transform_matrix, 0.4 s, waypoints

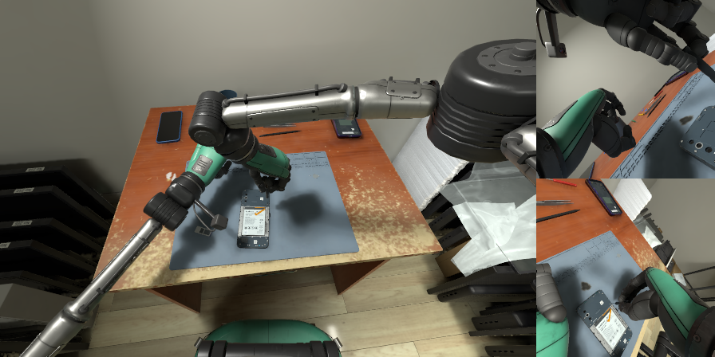R 439 4 844, -12 7 -99, 31 -94 -10, 0, tips 13 38 124, 21 48 122, 4 54 123, -9 33 67, -19 34 62. L 548 95 824, 73 -26 -63, -52 38 -76, 10, tips 17 -29 107, 18 -65 108, 6 -43 74, -10 -40 66, -21 -40 60. Base. Head 0 44. Camera 148 0 1257, 60 0 -80, 0 -100 0
right matrix: 0.942 0.314 -0.117 0.439 0.323 -0.944 0.066 0.004 -0.090 -0.099 -0.991 0.844; gripper: 0.000; thumb: 0.013 0.038 0.124; index: 0.021 0.048 0.122; middle: 0.004 0.054 0.123; ring: -0.009 0.033 0.067; little: -0.019 0.034 0.062
left matrix: -0.440 -0.524 0.730 0.548 -0.887 0.383 -0.259 0.095 -0.144 -0.761 -0.633 0.824; gripper: 0.010; thumb: 0.017 -0.029 0.107; index: 0.018 -0.065 0.108; middle: 0.006 -0.043 0.074; ring: -0.010 -0.040 0.066; little: -0.021 -0.040 0.060
base: 0.000 0.000 0.000
head: 0.003 0.766

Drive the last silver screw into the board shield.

right matrix: 0.934 0.337 -0.119 0.439 0.346 -0.936 0.062 0.004 -0.091 -0.099 -0.991 0.847; thumb: 0.011 0.046 0.122; index: 0.020 0.047 0.122; middle: 0.005 0.049 0.120; little: -0.018 0.034 0.063
left matrix: -0.440 -0.524 0.730 0.549 -0.887 0.383 -0.259 0.095 -0.144 -0.761 -0.633 0.824; thumb: 0.017 -0.028 0.107; ring: -0.010 -0.040 0.065
head: 0.004 0.766
